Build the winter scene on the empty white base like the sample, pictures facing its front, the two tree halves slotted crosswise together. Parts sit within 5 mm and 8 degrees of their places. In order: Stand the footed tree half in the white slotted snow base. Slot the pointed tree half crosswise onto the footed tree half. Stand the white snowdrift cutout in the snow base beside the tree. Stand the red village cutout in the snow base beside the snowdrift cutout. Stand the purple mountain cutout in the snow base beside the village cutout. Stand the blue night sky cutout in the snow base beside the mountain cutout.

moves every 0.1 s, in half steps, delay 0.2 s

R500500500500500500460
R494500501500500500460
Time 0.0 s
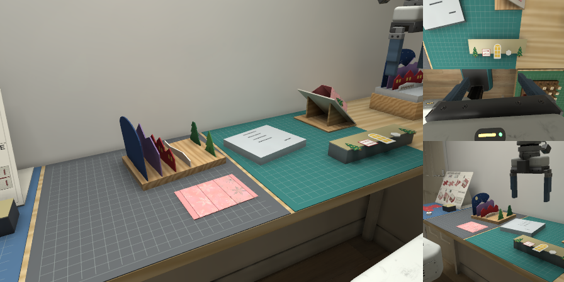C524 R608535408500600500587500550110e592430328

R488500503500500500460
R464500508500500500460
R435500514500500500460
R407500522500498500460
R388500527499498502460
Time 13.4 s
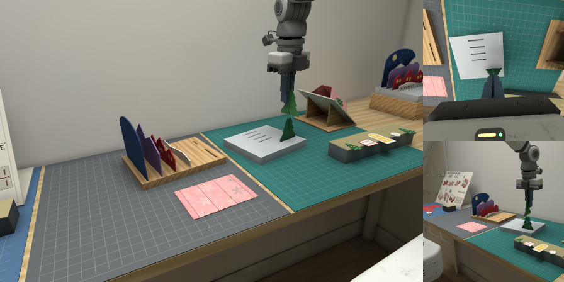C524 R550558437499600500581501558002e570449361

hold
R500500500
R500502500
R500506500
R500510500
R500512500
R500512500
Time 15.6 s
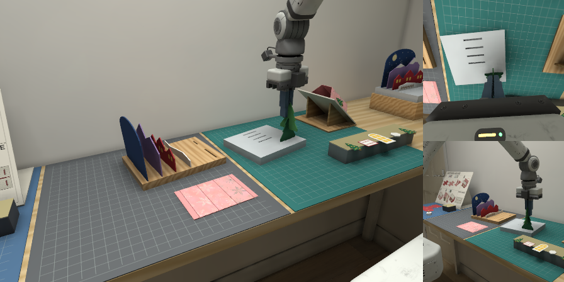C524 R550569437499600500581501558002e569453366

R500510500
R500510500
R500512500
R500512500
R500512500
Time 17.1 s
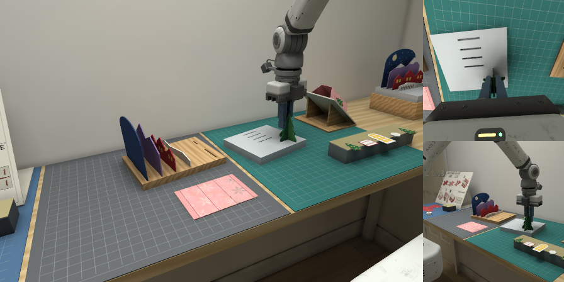C524 R550577437499600500581501558018e568456369

hold
hold
hold
R500486500
R500466500
R500440500
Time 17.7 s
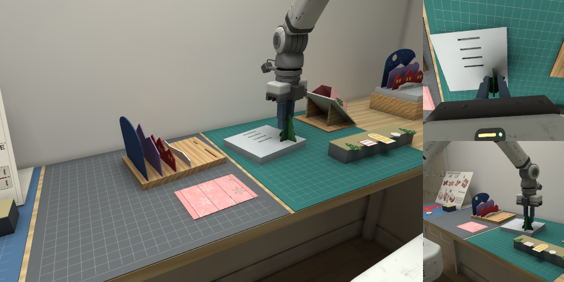C524 R550576437499600500581501558018e568456369

R498424499
R494440498
R482468494
R452490487498502499500
R423498481
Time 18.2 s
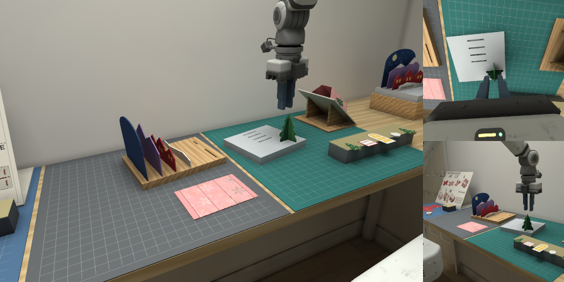C524 R548561437499600500581500558018e569450362

R398500473500502500500
R385500471
R379500469500504500500
R378500468
R379500466
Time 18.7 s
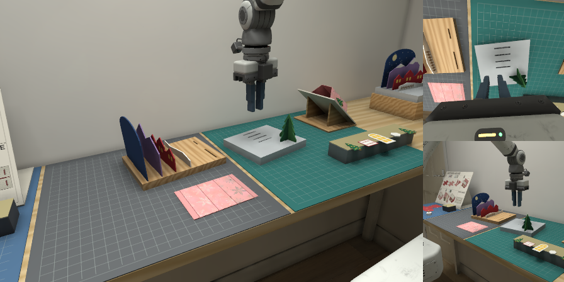C524 R521561430500600500583500556018e557452360

R379502466500502503500
R378514468500504503500
R381532470500504500500
R391558473
R409572476499502502500
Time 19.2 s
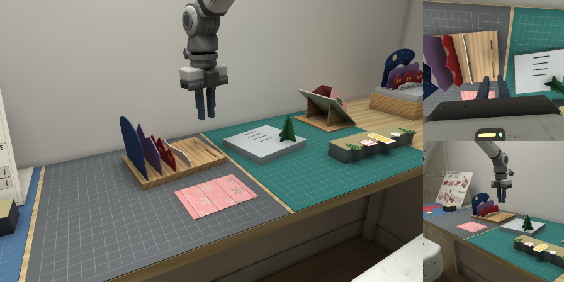C524 R489564421500600500584500554018e540460358

R440558484
R470534493
R490514497502500501500
hold
hold
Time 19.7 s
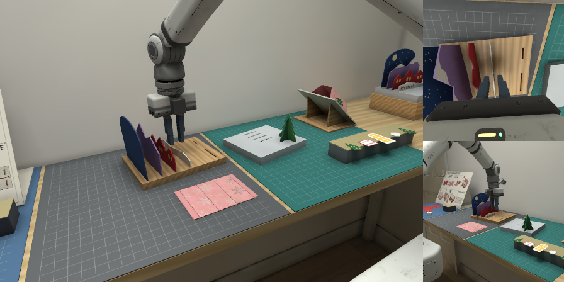C524 R475577418500600500585500553018e530470360

R502498501
hold
hold
R500516500
R500532500
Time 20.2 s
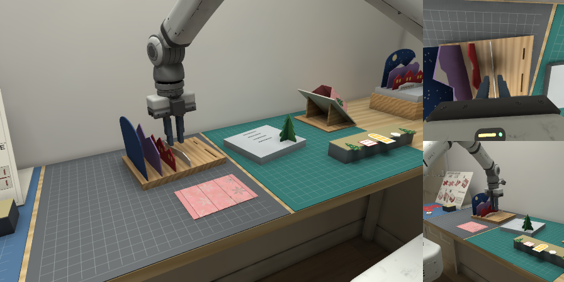C524 R475577418500600500585500553018e530470360

R500536500
R500526500
R502516501
R500508500500500500482
R500504500
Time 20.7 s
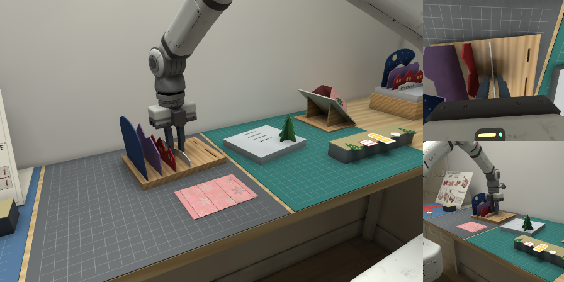C524 R475584418500600500585500553018e528473362

hold
hold
hold
hold
R500496500
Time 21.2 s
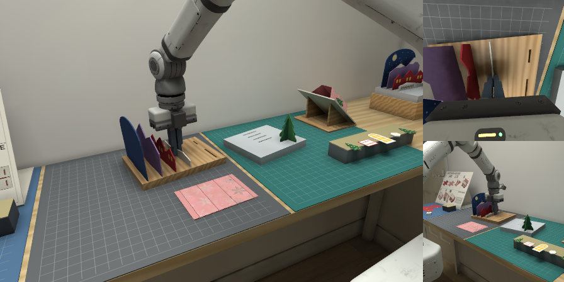C524 R475585418500600500585500553002e528474362

R500484500
R502468501
R509444501500502500500
R519432504500506500500
R548448513500522500500
R577478519500542500500
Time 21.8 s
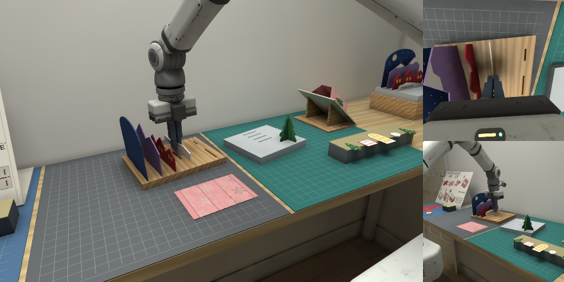C524 R476576418500600500585500552002e531468359

R603496528500566500500
R615498532498586499500
R621498534498596499500
R621500534500598500500
R621500534501598498500
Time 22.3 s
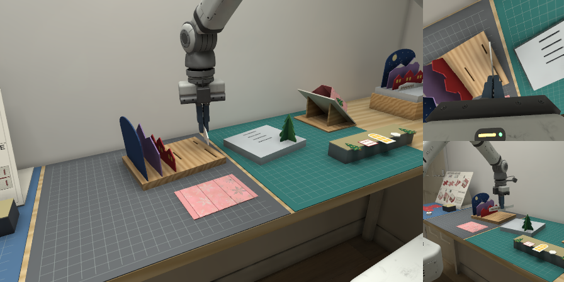C524 R500571425500600500600500499002e546459362

R618500534501596498500
R606500531498580499500
R591502524500562500500
R560514516501536498500
R530530507501516498500
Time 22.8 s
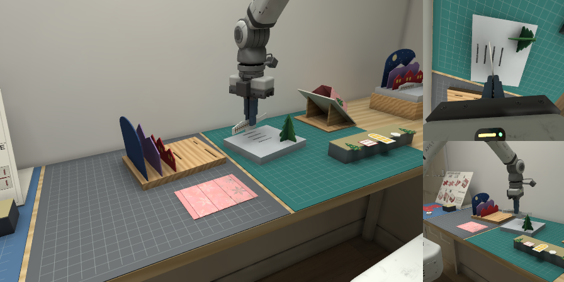C524 R530571433500600500567500426002e560455365

R509536504
R503528502500500500500
R500516500
hold
hold
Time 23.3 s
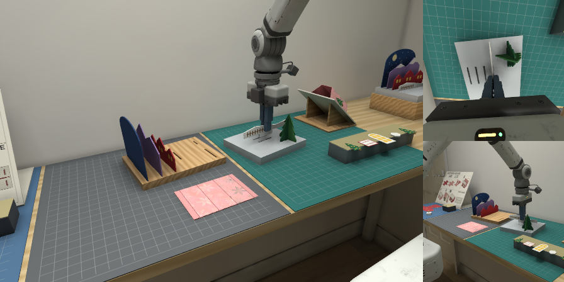C524 R536578435500600500558500418002e561458369

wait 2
R498502499
R498506499
R500510500
R500512500
R500512500
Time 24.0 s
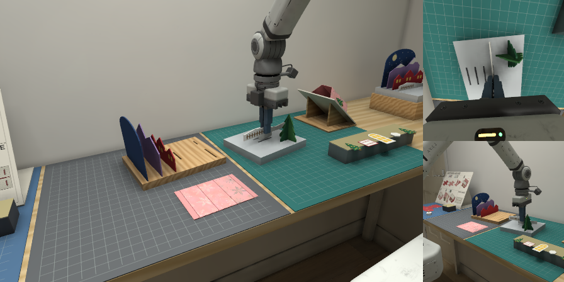C524 R536579435500600500558500419002e561459369

R500510500
R500510500
R500512500
R500510500
hold
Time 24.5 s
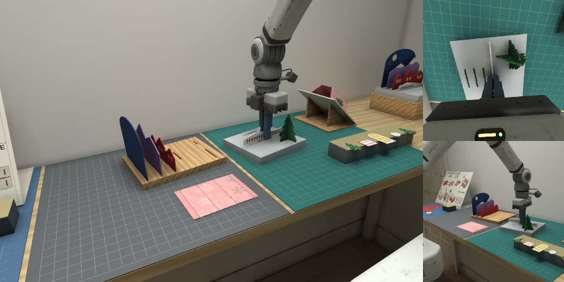C524 R536583435500600500558500419002e560461371

R501500498500500500516
hold
R500500500
hold
R500500500
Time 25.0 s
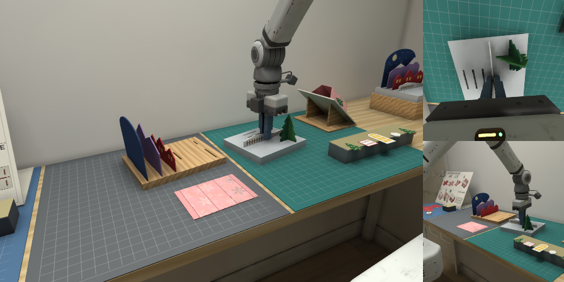C524 R536584435500600500558500419015e560461371

hold
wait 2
R500486500
R498466499
R492434497
R482412494500494500500
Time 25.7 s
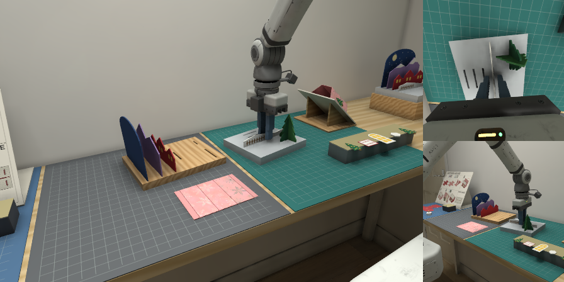C524 R536581435500600500558500419018e560459370

R455420484500478500500
R424444475500458500500
R399474466500432500500
R386490464500414500500
R382500461498404499500
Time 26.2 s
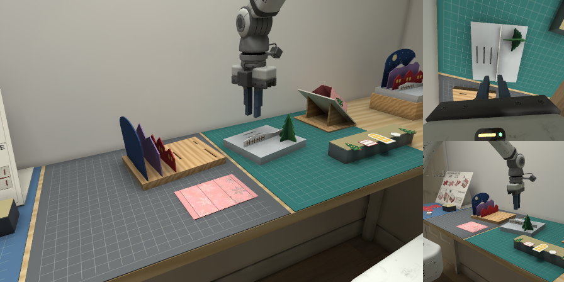C524 R521564430500600501580501440018e556453361

R379500462500402500500
R381500460499402502500
R381500460499406502500
R382500461499420502500
R387500465500438500500
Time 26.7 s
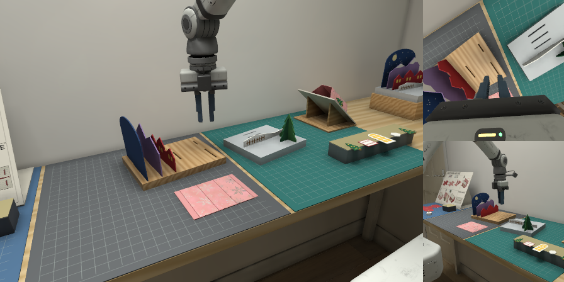C524 R489564420500600500597500524018e540459357

R406500469500462500500
R429504475500484503500
R459510488
R484516495
R496512499500500500500
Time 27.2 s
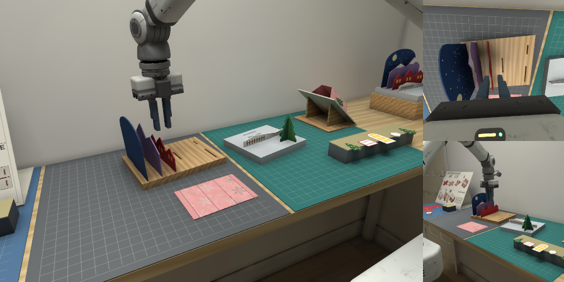C524 R467565413500600500585500553018e529465355

hold
hold
hold
hold
R500522500
R500542500
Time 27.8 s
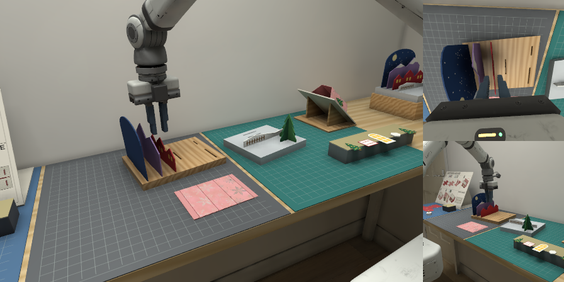C524 R466567413500600500585500553018e528467355

R500546500
R500536500
R502522501
R500512500500500500482
R501504498
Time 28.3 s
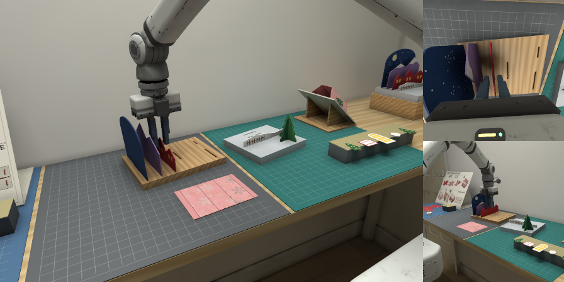C524 R466576413500600500585500553018e526471357

hold
hold
hold
hold
R500498500
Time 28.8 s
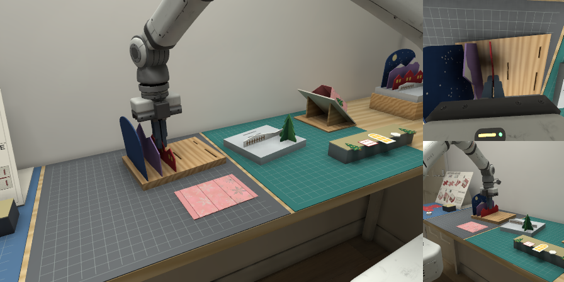C524 R466577412500600500585500553002e526471357

R500484500
R502468501
R508446503
R520436507500496500500
R547452517500478500500
R575480530500458500500
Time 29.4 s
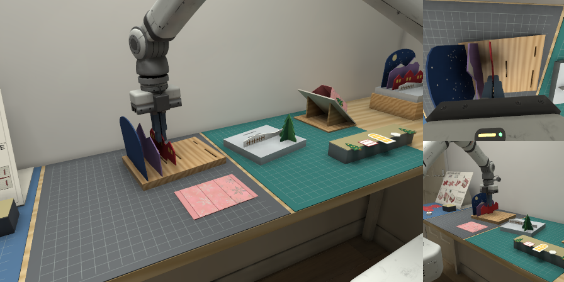C524 R467568413500600500585500553002e529466355

R597496541500434500500
R610498546500414500500
R616498548501404498500
R617500546501400498500
R617500546501400498500
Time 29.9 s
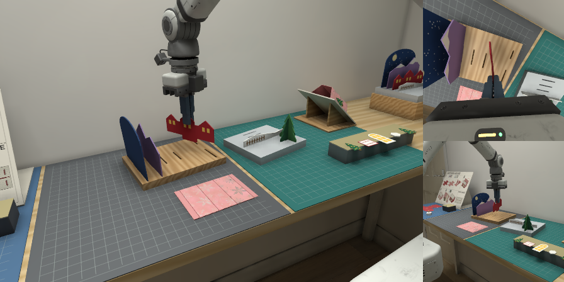C524 R490564422499600500544501590002e542459359

R616498548500402500500
R615500546500408500500
R609504545501420498500
R588512535501446498500
R564522524501470498500
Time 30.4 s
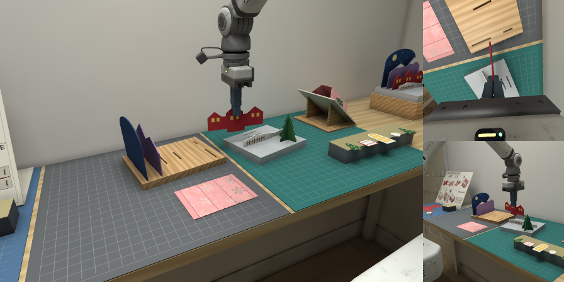C524 R521564435500600499459501591002e557456364

R534530515
R511528505
R502516501500500500500
R501504498
hold
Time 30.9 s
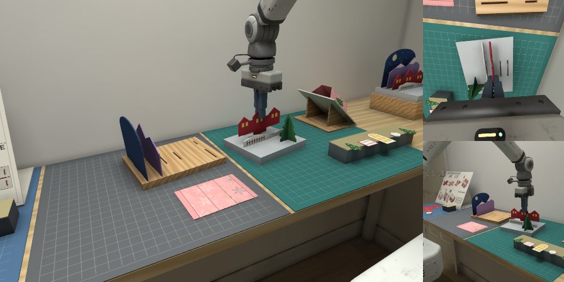C524 R533570440501600500442501582002e560458368

hold
hold
R499504502
R499508502
R500510500
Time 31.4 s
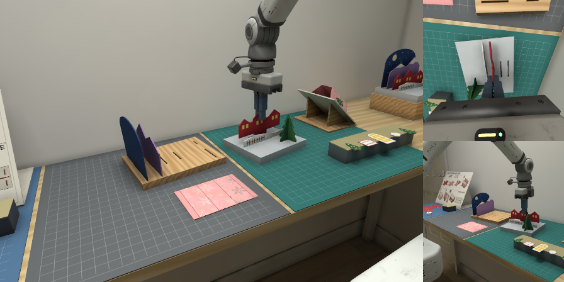C524 R533571440500600500442500582002e560458368

R500510500
R500512500
R500512500
R500512500
R500510500
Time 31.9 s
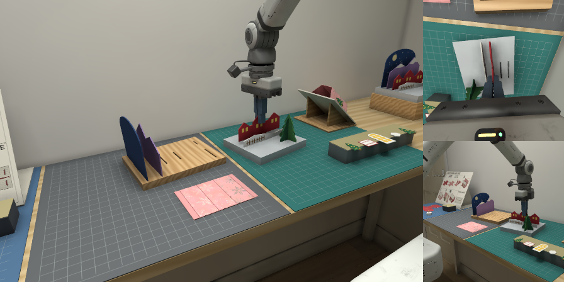C524 R533574440500600500442500582002e560460370

R500508500
R500504500
R500502500500500500516
hold
hold
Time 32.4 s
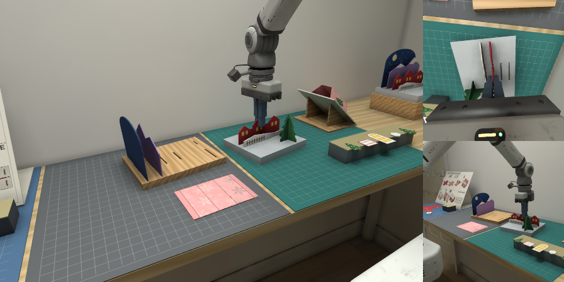C524 R533576440500600500442501582002e560460370

hold
hold
hold
hold
hold
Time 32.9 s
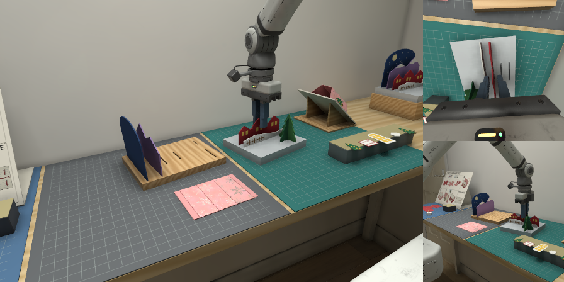C524 R533576440500600500442501582018e560461370

hold
R501496498
R501484498
R500468500
R498442499500496500500
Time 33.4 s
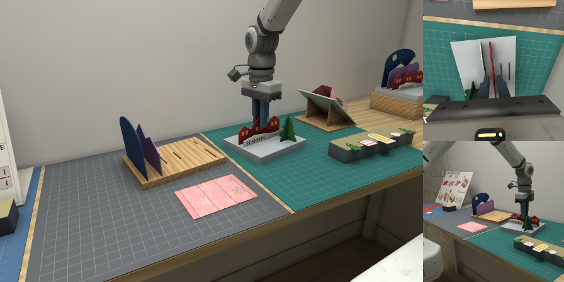C524 R533575440500600500442501582018e560460370

R495426496500490500500
R478440489500468500500
R457470481500444500500
R426492469500422500500
R403498459500408500500
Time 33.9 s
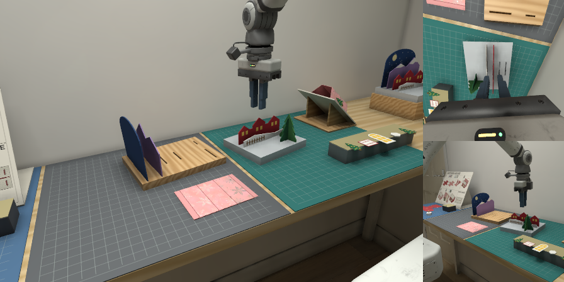C524 R528561438500600500425500566018e559454364

R389498451500402500500
R385500451500402500500
R385500451499404502500
R385500451499410502500
R385500451499428502500
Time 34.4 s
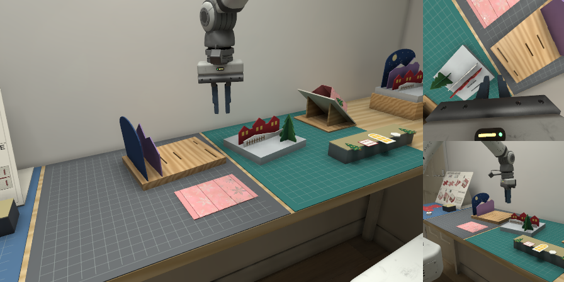C524 R503561427501600500400501493018e549455360

R383500450500450500500
R385498451502474501500
R391500453
R409500458499500502500
R428502470
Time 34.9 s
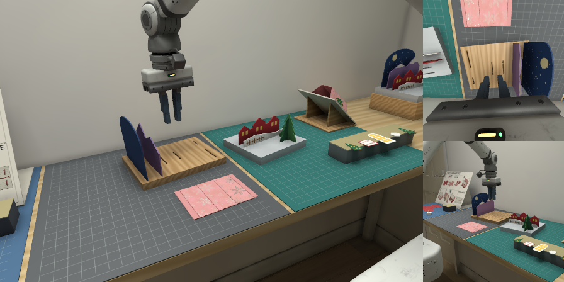C524 R469561412501600501415501447018e530463354

R459510482
R483518493
R497514498
R500504500
hold
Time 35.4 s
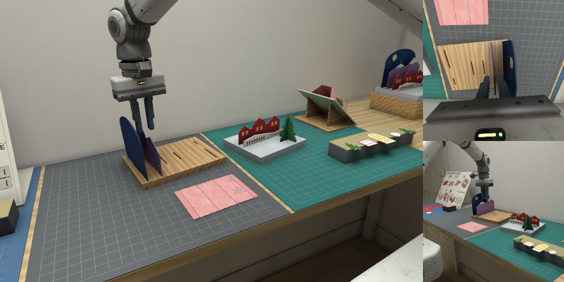C524 R459564408500600500415500447018e524468353

hold
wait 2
R500518500
R499536502
R499542502
R500532500
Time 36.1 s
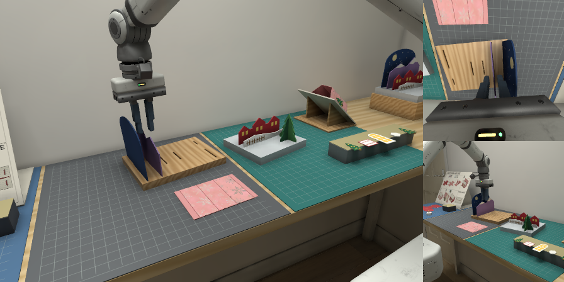C524 R459566408500600500415500447018e524470353

R503518500
R501510498500500500482
R500504500
hold
hold
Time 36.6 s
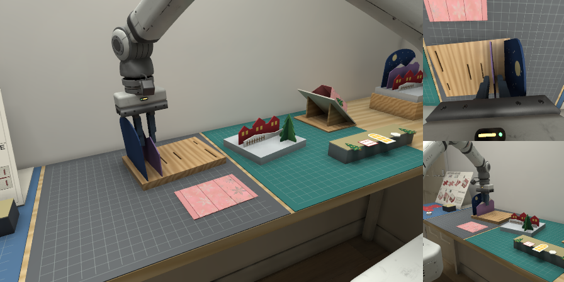C524 R459572408500600500415500447014e522472354

R500496500
R500484500
R500470500
R503460500500504500500
R506458502500510500500
